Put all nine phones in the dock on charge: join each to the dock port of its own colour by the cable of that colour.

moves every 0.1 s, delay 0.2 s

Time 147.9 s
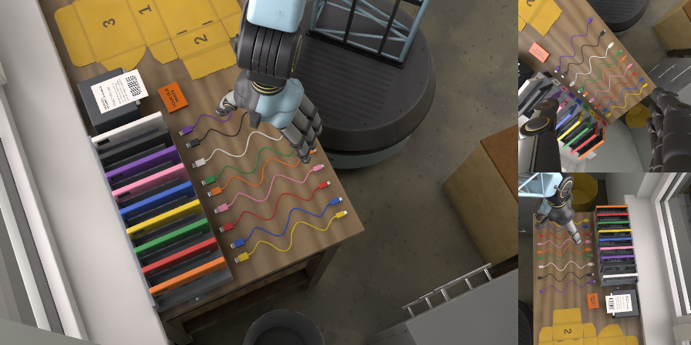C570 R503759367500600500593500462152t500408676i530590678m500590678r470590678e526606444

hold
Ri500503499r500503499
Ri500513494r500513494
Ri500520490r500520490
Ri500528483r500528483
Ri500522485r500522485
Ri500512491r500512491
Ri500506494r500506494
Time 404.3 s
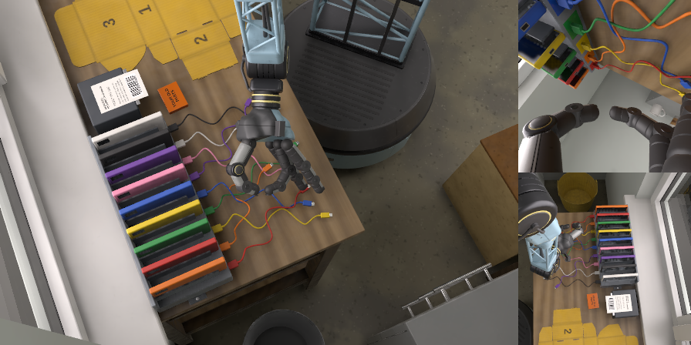C570 R501797346501541409583551524015t500479658i530625657m500518660r470625657e500653410

R510500506510466510500
R511502506512467510500
R512503505514468510500
R513504504516468510500
R513505504518469510500
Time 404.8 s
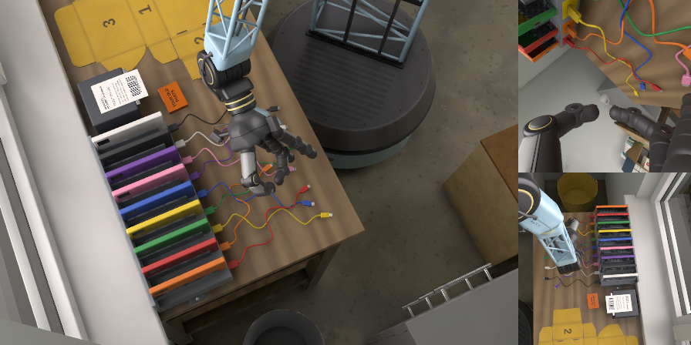C570 R509797349541559430545553571015t500479658i530625657m500518660r470625657e509646409

R513506503519470511500
R514508503520472512500
R515510503520473513500
R516512503520474513500e562517468
R515514502521476514500e564523468
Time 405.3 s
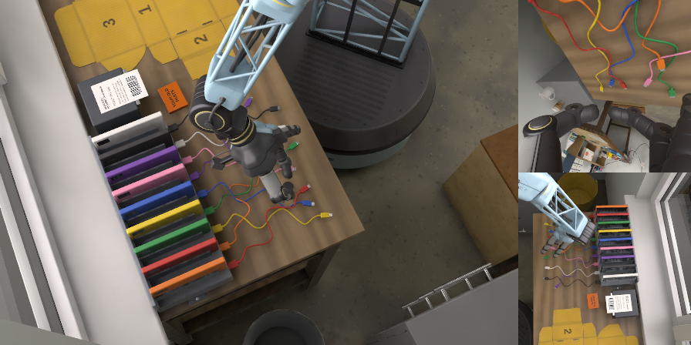C570 R516801353552582478493530595015t500479658i530625657m500518660r470625657e527644400

R514517502520479514500e560527471
R512519501517483513500e553530474
R510523502511489509500
R508525502506494504500
R504522502
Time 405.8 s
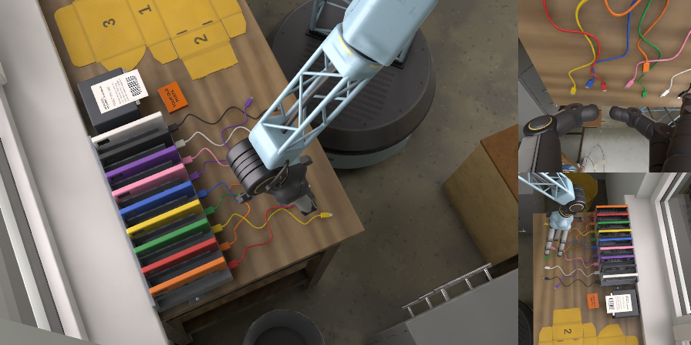C570 R523809356533592523456493590015t500479658i530625657m500518660r470625657e556655385

R501516501
R501508499
hold
hold
hold
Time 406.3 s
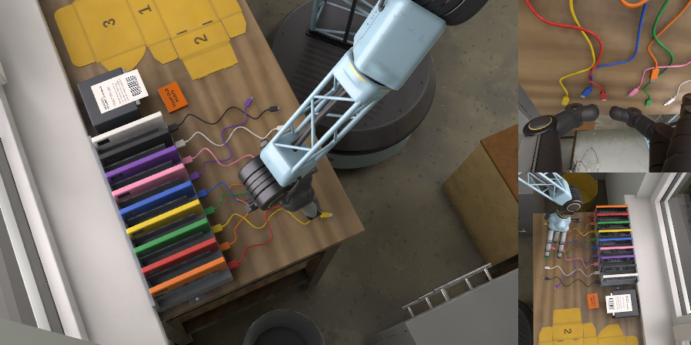C570 R525817356531591527453490588015t500479658i530625657m500518660r470625657e560663381

hold
R500501501
R501502502501499498500
R503503503502498497500
R503504503503498496500
R504504503503498496500
R503504503503498495500
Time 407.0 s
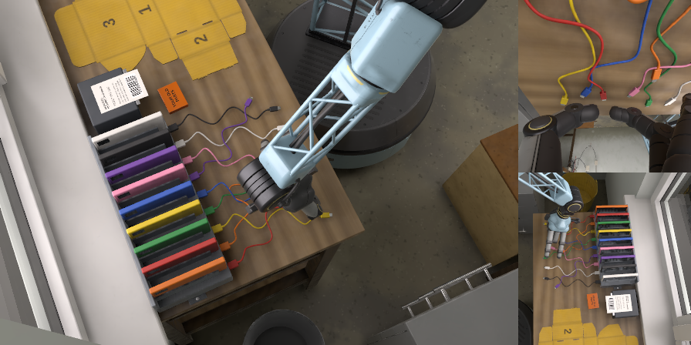C570 R525818357533590529452490587015t500479658i530625657m500518660r470625657e559664381

R503504503503497495500
R503503503503498496500
R504503502502498496500
R504504503502498496500
R503505503503497496500
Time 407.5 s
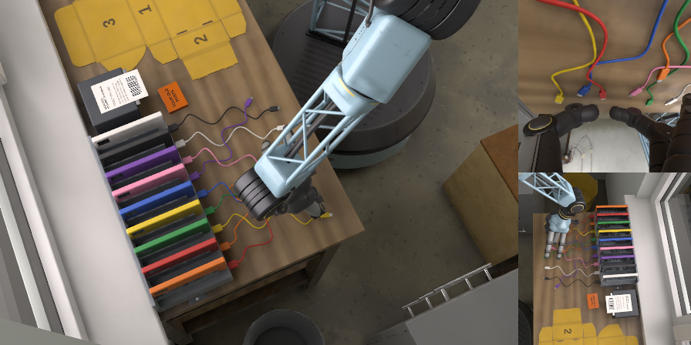C570 R527820359538586535448489584015t500479658i530625657m500518660r470625657e556669379

R503504503503498496500
R503503502503498496500
R503503504503498495500
R503504503503498495500
R503504502502498496500
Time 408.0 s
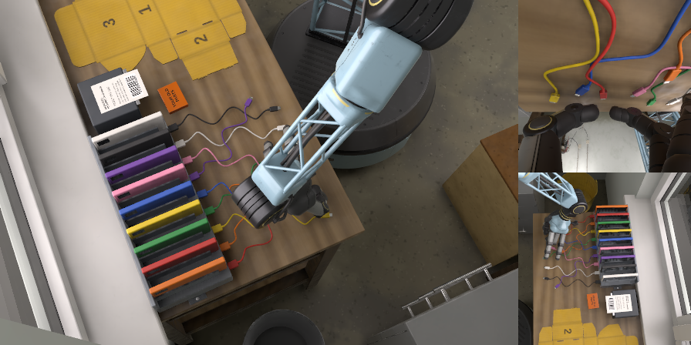C570 R529822360542581541443489582015t500479658i530625657m500518660r470625657e554674378

R502505501
R501506501
R500506501
R500506500
R500506500
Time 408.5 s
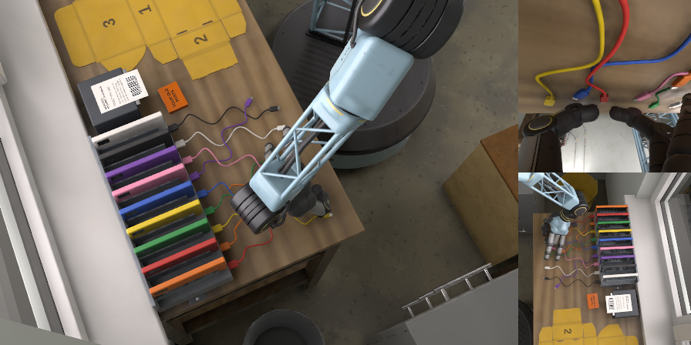C570 R530825361545578544441489580015t500479658i530625657m500518660r470625657e552678377

R500500500
hold
hold
hold
hold
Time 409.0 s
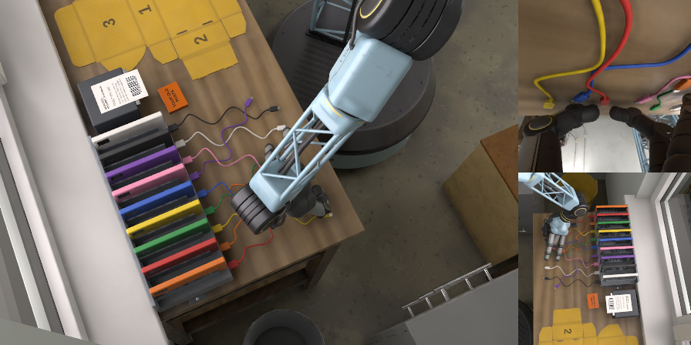C570 R530825361545578543441490580015t500480658i530625657m500518660r470625657e551679376

hold
R500502500
R500503500
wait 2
R499501500501500500500
R498500500
R496500498
R493500495t500498502
R490501493
R488501492
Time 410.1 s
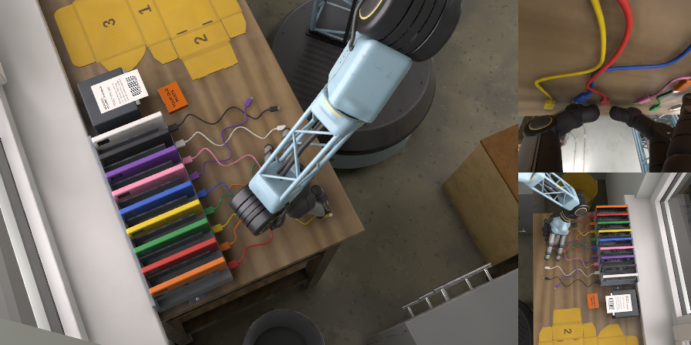C570 R530825361545578544441489580015t500480658i530625657m500518660r470625657e551680376

R490501493t500499501
R494502495
R497503497
R499504499
hold
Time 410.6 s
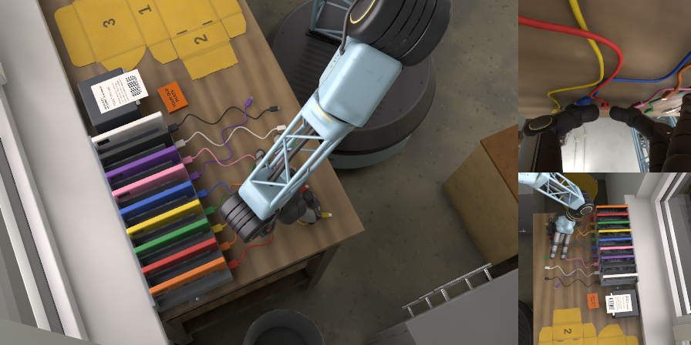C570 R525825357545578544441489580015t500480658i530625657m500518660r470625657e548682376

hold
Rt500498501
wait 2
R498503499
R497503498t500498502
hold
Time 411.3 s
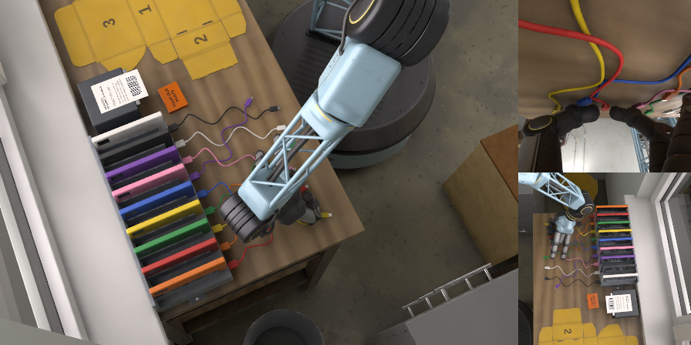C570 R525826357545578544441490580014t500480657i530625657m500518660r470625657e548683376

hold
hold
Rt500502501m500496500
Rt500504501m500495500
Rm500495500
Rt500504501m500495500
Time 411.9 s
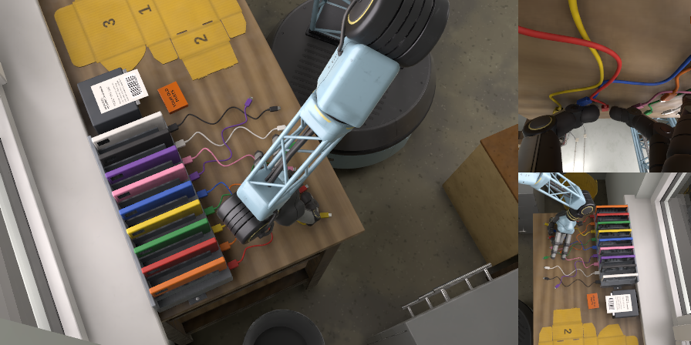C570 R524826357545578544441490580014t500480657i530625657m500517660r470625657e548683376

Rt500503501m500495500
Rt500499500m500499499
Rt500505497i500496503m500490494r500496503
Rt500511494i500493506m500481488r500493506
Rt500515492i500493506m500476484r500493506
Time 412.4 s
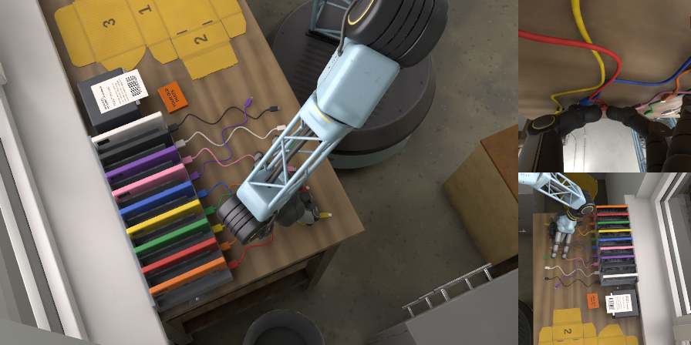C570 R524826356545578544441490580005t500484658i530625657m500512661r470625657e548683376

Ri500492506r500492506
Ri500492506r500492506
Ri500492506r500492506
Ri500492506r500492505
Rr500492505
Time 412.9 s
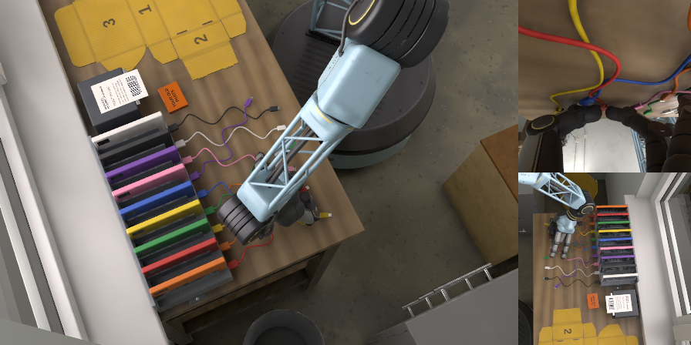C570 R524825356545578544441489580005t500484658i530620661m500511660r470615665e548683376

Rt500515491i500492506r500492505
Rr500492505
Rr500492504
R501499501
R500489501500501499500
